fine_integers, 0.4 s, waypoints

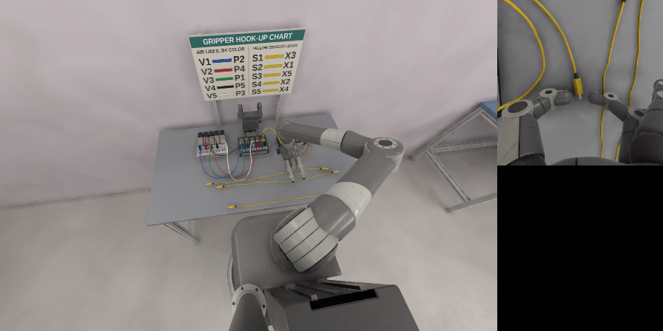R 524 -186 861, -13 -26 -96, -99 -2 14, 25, tips 0 -25 157, 30 125 157, 0 23 160, -30 124 158. Base. Camera 7 146 1763, 51 -8 -86, -15 -99 0
52352,-18557,86081,20617,-19783,1271,2464,0,-2526,15749,3034,12452,15677,0,2267,16000,-3034,12385,15783,0,0,0

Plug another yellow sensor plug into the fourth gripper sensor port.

52359,-18780,89231,21246,-20667,-304,2425,0,-2515,15759,3034,12463,15665,0,2231,15983,-3034,12491,15712,-15,-1,-1
